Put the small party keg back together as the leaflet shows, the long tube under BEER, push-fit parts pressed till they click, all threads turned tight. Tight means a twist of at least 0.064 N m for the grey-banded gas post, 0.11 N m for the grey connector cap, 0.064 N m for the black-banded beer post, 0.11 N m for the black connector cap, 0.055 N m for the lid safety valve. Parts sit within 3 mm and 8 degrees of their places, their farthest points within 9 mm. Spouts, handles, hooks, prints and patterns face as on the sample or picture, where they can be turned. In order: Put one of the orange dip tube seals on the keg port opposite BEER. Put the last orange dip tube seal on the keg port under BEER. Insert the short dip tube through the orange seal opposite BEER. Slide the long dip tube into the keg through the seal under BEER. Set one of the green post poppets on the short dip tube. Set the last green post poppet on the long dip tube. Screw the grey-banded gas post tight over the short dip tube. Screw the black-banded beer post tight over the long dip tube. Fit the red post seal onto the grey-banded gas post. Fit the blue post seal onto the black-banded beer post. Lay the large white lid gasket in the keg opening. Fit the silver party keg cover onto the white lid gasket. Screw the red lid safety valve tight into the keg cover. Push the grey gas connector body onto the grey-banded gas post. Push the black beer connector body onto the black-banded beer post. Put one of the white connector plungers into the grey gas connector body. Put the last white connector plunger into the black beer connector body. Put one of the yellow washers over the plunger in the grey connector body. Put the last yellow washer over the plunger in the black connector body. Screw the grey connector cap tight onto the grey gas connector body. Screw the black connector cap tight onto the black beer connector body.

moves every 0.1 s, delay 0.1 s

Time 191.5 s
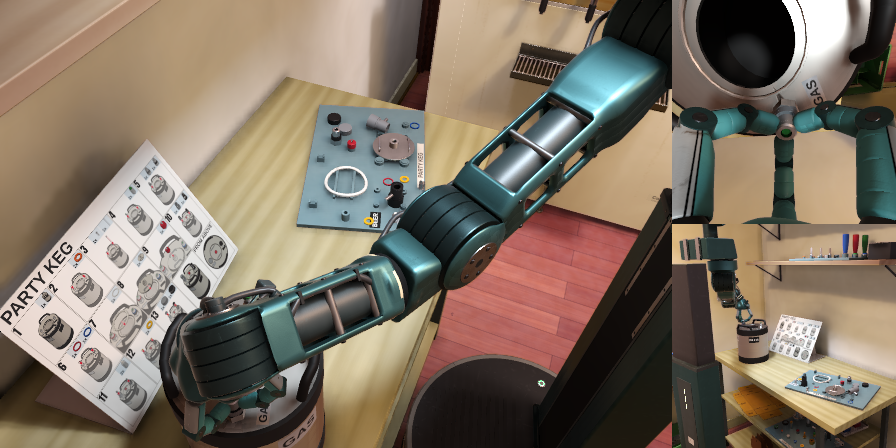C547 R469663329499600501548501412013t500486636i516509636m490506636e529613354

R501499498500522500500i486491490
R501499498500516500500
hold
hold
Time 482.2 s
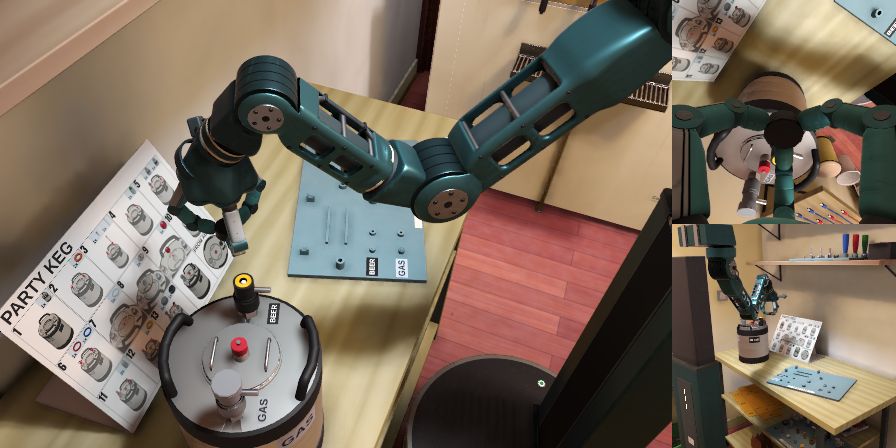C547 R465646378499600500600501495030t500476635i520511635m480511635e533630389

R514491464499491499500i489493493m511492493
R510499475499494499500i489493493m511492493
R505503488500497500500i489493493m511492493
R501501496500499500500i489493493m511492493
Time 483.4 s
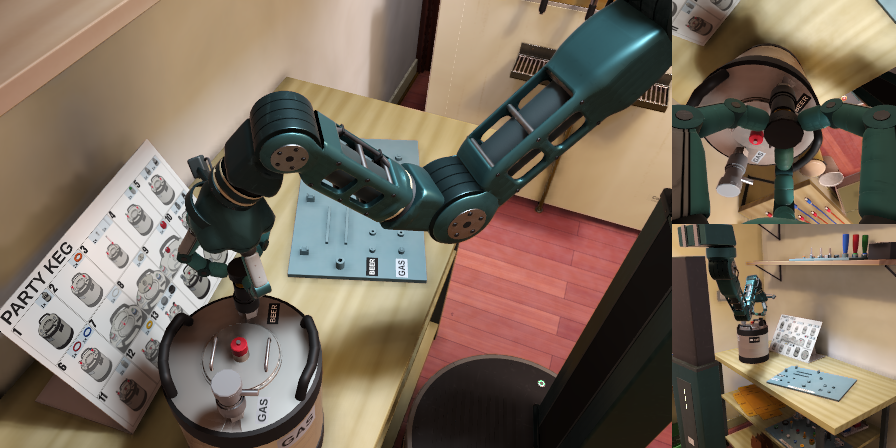C547 R470651367501600501600499505030t500476635i520511635m480511635e537632385

R500511500i489493493m511492493
Ri489493493m511492493
Ri489492493m510492494
R500502500i489492493m509492495
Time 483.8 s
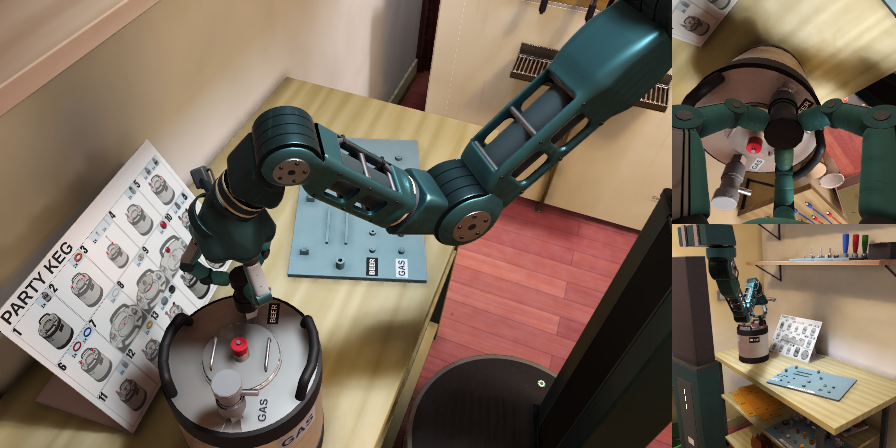C547 R470654367501600501600499505029t500476635i520511635m481511635e538633385

Ri489492493m510492494
Ri489492493m510492493
R500500501500503500500t500506497i490493494m509492494
R500500500500520500500t500505498i492494495m508493495
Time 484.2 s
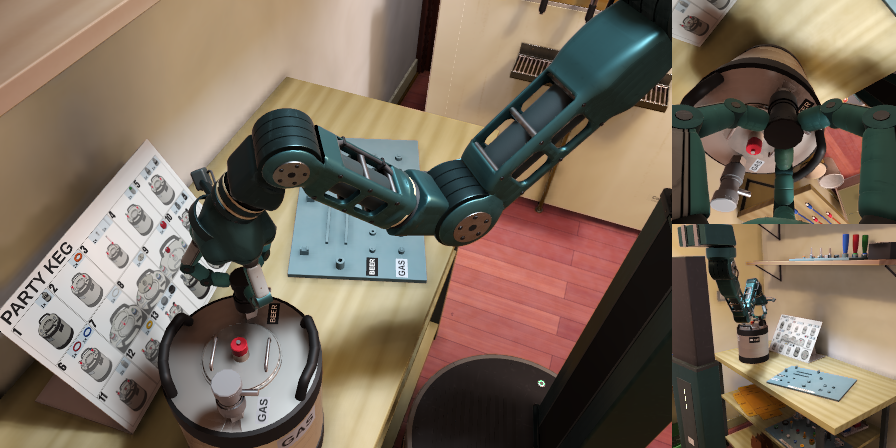C547 R470654367500600501600500503029t500476635i520511635m481511635e539633385

R500500500500540499500i493494496m507493496
R500500500500551499500t500504498i493495496m506494496
R500500500500553500500i494495496m506494496
R499500500501553500500i494495497m505494497
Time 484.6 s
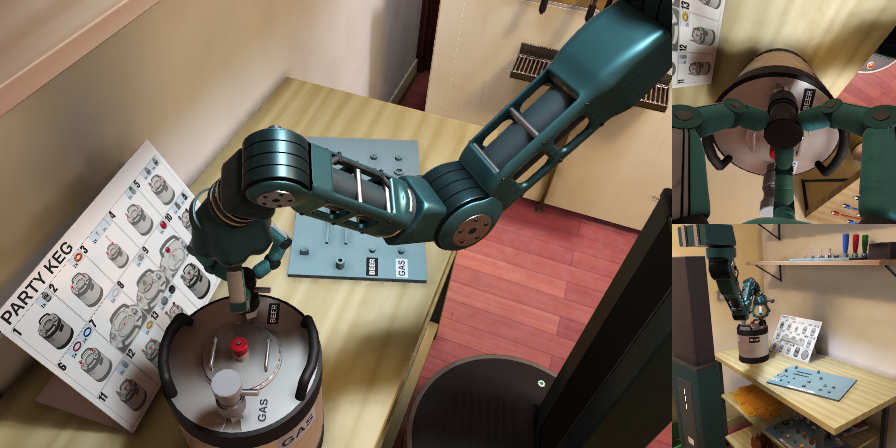C547 R470654367502600500583499444029t500476635i520511635m481511636e536629380

R499500500501549500500t500503499i495495497m505494497
R499500500500532500500i495495497m505495497
Ri495495497m505495497
Ri495495497m504495497
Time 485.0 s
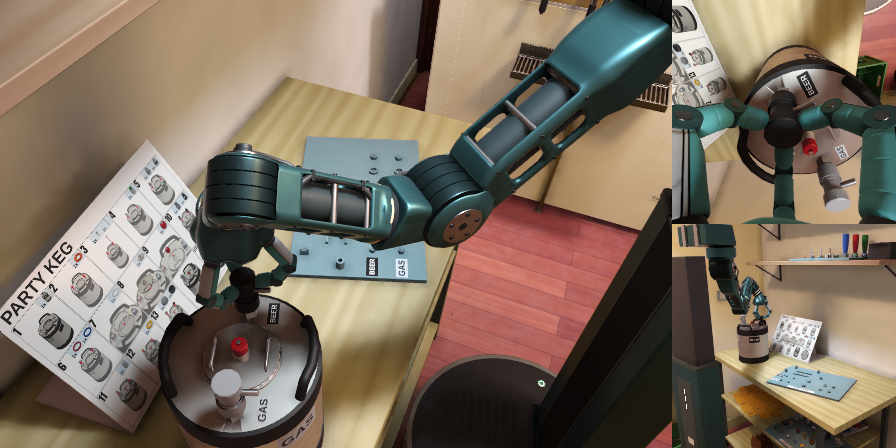C547 R469654367502600500548499412030t500476635i520511636m481511636e532623376

Ri495495497m504495497
Rt500503499i496497498m503496498
Rt500501499i499499499m501499499
R500500500500499500500t500499500i501500500m499500500
R500500500500498500500
R500500500500495500500t500498500i501501500m499501500
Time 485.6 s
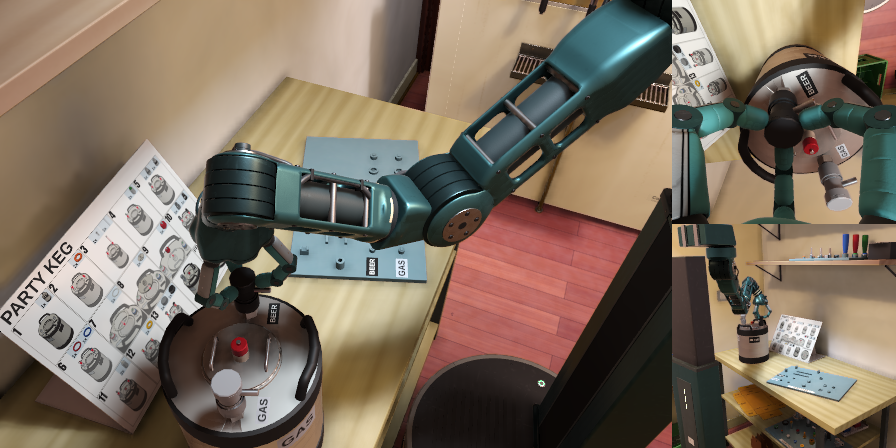C547 R469654367502600500549499413032t500475635i521512636m480512636e532624376

R500500500500480501500t500497500i502501500m498501500
R500500501500464501500t500497500i502501500m497501500
R500500501500455501500i502501500
R500499501499454501500m498501500
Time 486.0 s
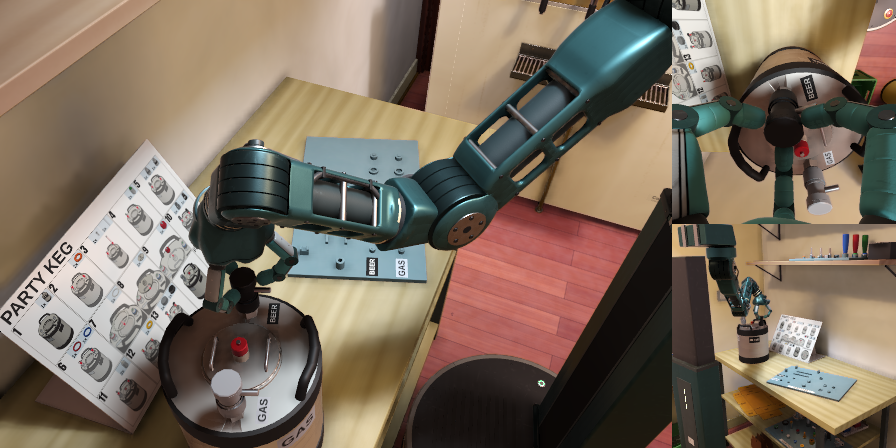C547 R469654366501600500575499434037t500472635i523513636m477513636e536629379

R500499502499454501500t500500501
R500499502499456501500
R499499501500471501500
hold
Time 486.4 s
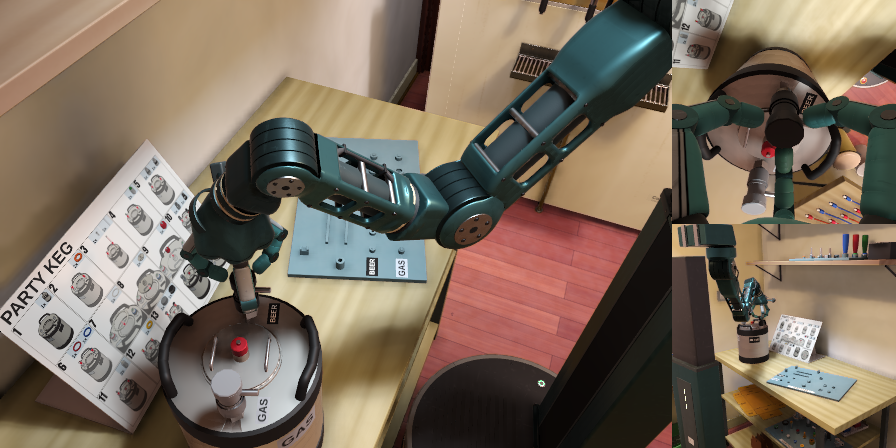C547 R469653367500600500600500491039t500472636i524514636m476514636e538633384

Rm499500500
hold
hold
hold
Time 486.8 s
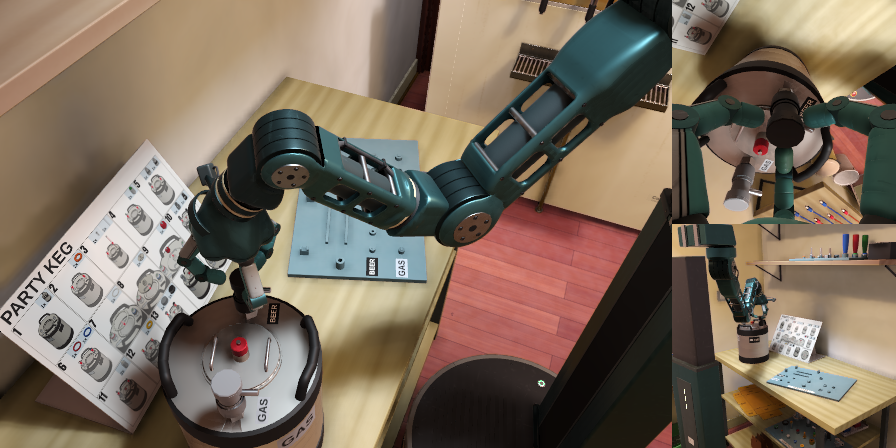C547 R469653367499600500600501495040t500472636i524514636m476514636e538633385

R506500500
R509500501
R504501506
R495501511500500499500
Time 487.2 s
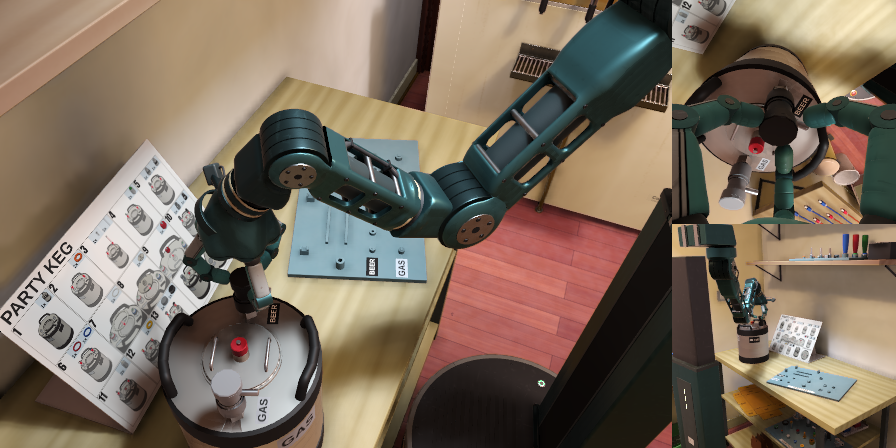C547 R471653368499600500600501495041t500471637i524514636m475514636e540634385

R487501505
R485499493
R493499486
R506500485m503498499
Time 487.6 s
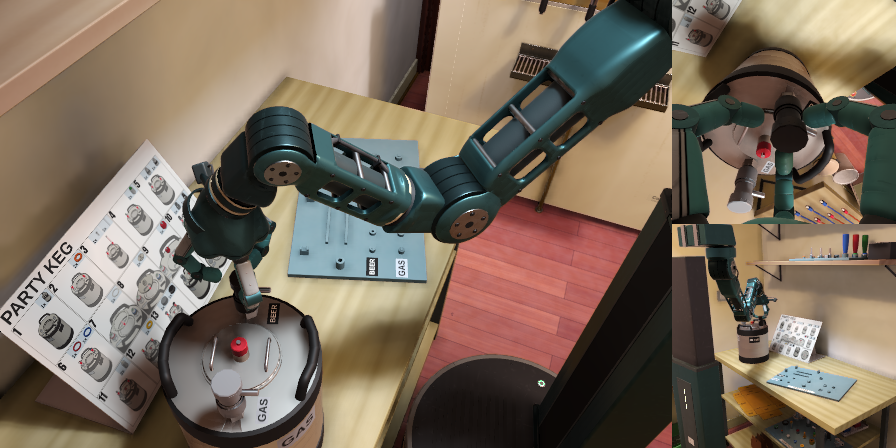C547 R467653366500600500600500495041t500471636i525514636m474515636e537631384

R515501494m501499500
R516500505
R506500513
R494500515
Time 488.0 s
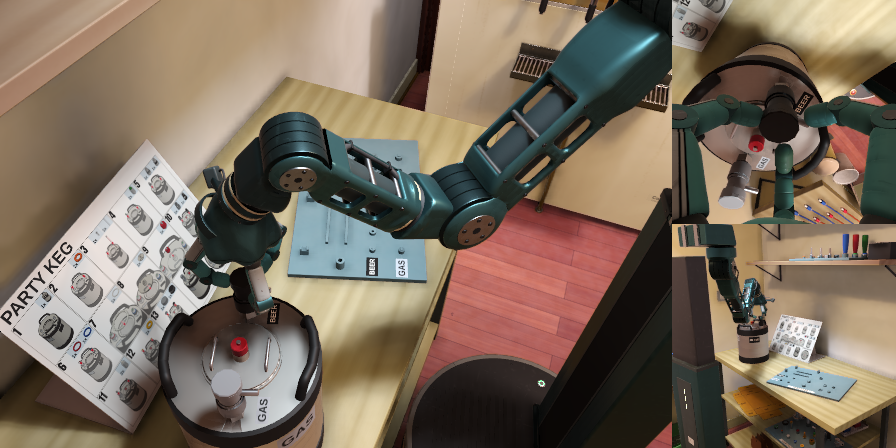C547 R471653367500600500600500495042t500469637i525514636m476514636e540634385

R486501506
R485500494
R493500486
R505501485
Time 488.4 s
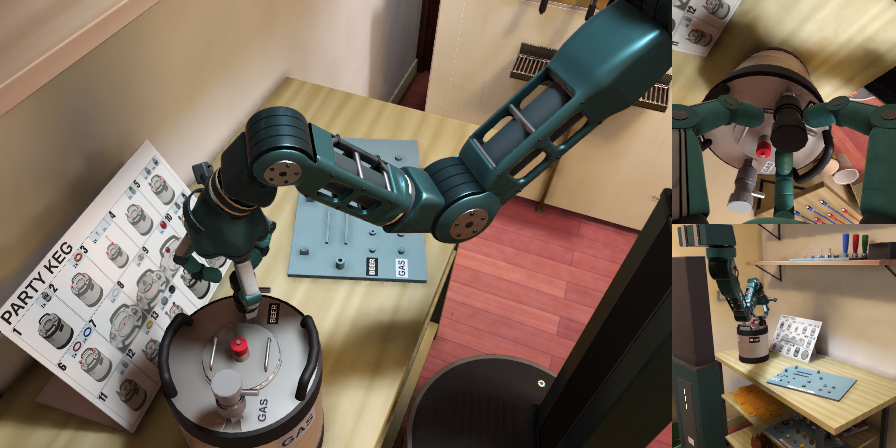C547 R467654366500600500600500495041t500471636i525514636m475515637e537632384

R515500494
R517500505
R506500514
R493501516
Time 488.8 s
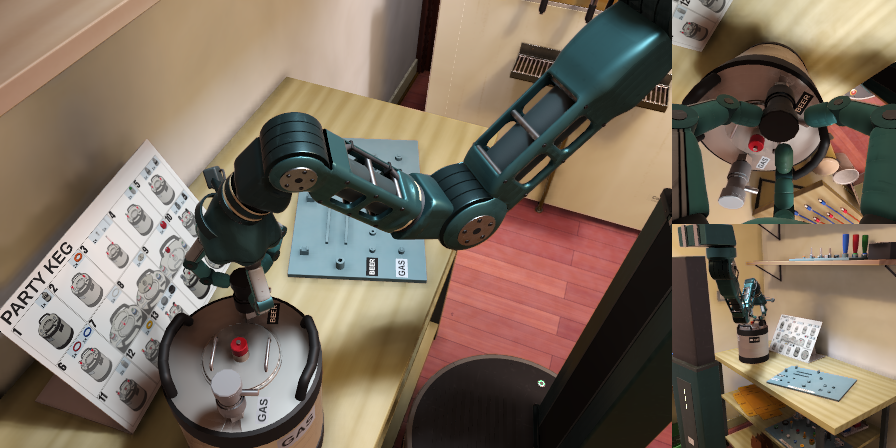C547 R471654367500600500600500495042t500469637i525514636m475514636e540634385

R486501506t500503499
R485500494
R493499486
R505500485
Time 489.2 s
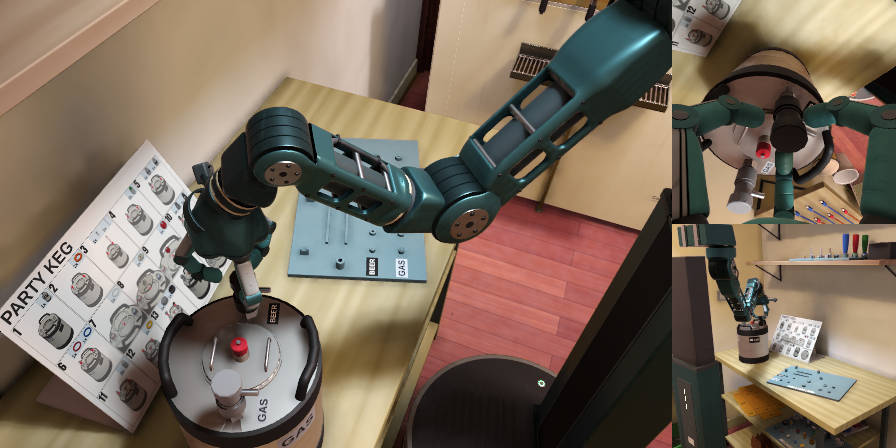C547 R467654367500600500600500495041t500472636i525514636m475515637e537632384

R515500494
R517500505
R506501513
R494501515t500501500
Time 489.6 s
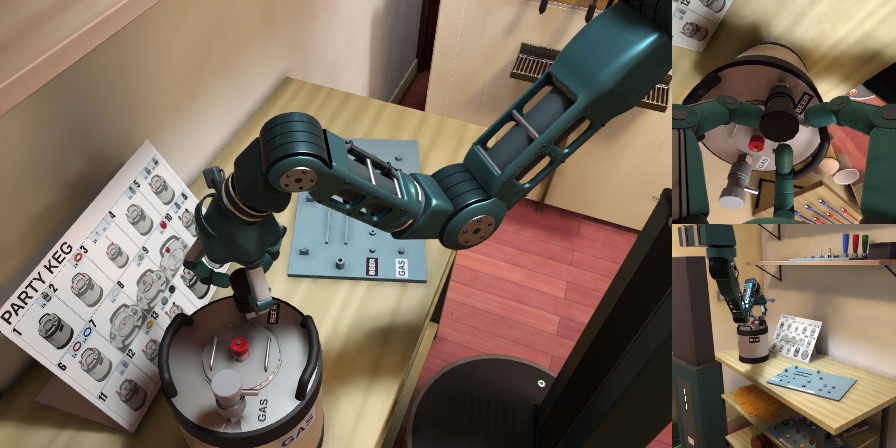C547 R471654367499600500600500495042t500469637i525514636m475514636e540634385

R486501507t500503499
R485500494t500501500
R493499486
R506500485
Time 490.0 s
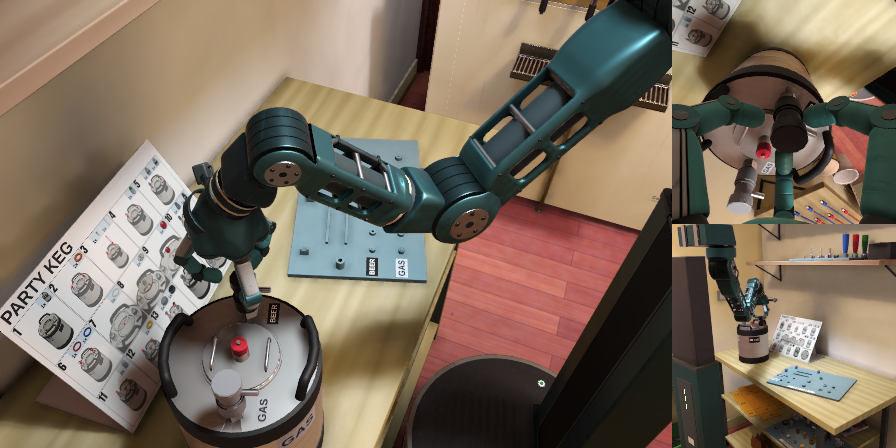C547 R467654366500600500600500495041t500472637i525514637m475515637e537632384

R515500494
R516500505
R506500514
R494501516t500501499
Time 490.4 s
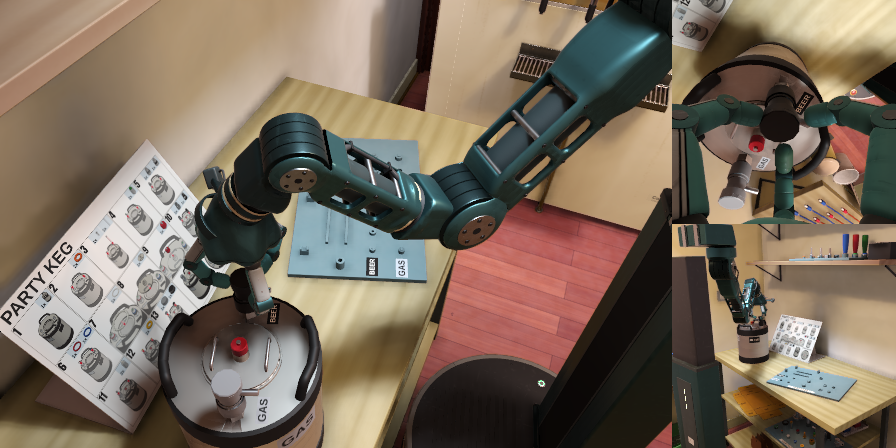C547 R471654367499600500600500495042t500469638i525514636m475514636e540634385

R486501506
R485500494
R493500486
R505501485m503498499
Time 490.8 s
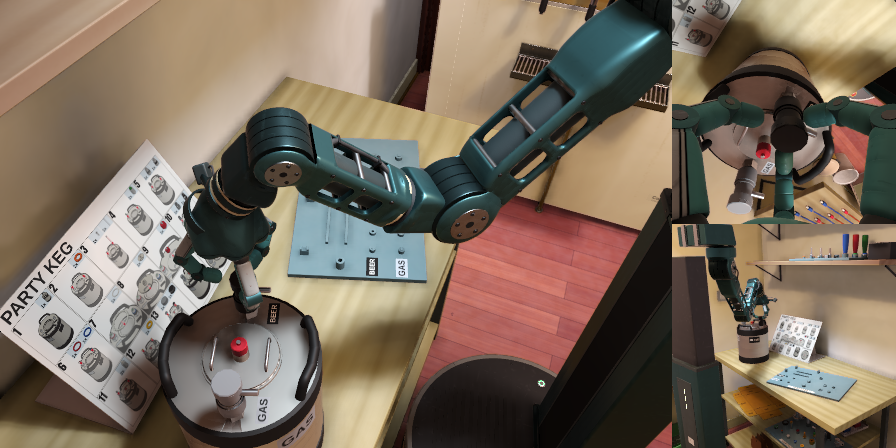C547 R467654366500600500600500495041t500471636i525514636m475515637e537632384

R514500494m501499500
R516500505
R506500514
R494500516
